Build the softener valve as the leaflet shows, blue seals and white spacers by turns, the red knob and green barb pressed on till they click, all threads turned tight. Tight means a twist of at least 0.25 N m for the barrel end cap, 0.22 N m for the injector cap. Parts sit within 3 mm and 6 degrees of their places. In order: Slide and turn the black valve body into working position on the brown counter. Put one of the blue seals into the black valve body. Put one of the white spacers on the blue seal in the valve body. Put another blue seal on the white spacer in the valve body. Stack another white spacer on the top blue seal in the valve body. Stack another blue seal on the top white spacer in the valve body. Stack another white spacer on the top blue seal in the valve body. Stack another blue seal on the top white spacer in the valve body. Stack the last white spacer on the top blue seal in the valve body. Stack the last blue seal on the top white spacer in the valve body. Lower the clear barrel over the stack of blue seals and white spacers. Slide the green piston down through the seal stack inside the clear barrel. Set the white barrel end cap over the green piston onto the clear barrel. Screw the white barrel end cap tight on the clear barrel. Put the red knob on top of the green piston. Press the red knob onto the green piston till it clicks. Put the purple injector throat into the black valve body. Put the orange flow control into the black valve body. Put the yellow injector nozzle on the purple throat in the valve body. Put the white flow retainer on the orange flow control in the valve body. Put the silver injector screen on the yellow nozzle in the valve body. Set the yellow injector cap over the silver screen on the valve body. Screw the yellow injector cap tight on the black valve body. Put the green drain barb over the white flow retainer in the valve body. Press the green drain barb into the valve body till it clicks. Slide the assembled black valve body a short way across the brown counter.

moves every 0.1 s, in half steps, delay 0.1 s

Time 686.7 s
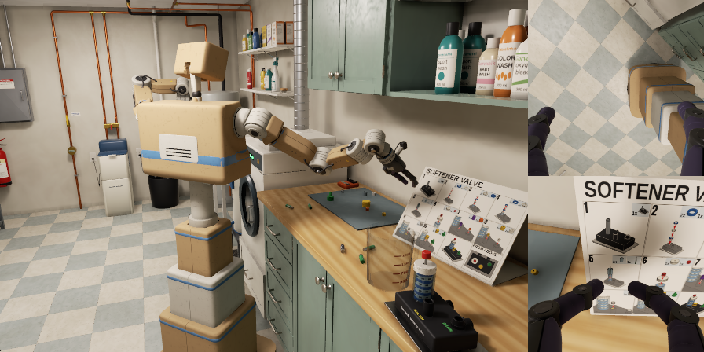C515 R630598604564571531543500410025t500479646i500520647e555584628 L391588779500600500588500453126t500575646i500426647e349511753

R498498499 B511538566
B510532556
B509527548
B507522539
B505515527
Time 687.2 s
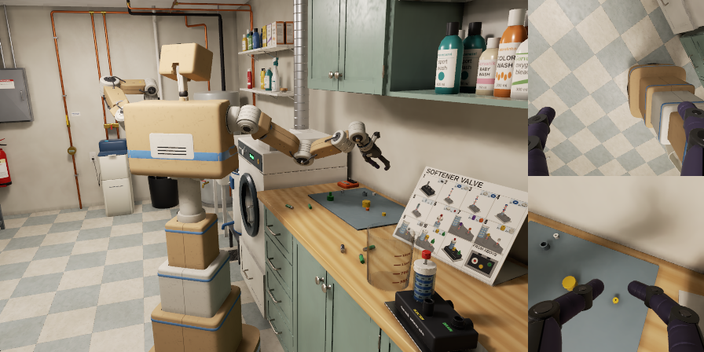C515 R622598661556571544562500421025t500479646i500520647e543584671 L350588780500600500596500473126t500575646i500426647e313511745

B503508515
hold
hold
hold
hold
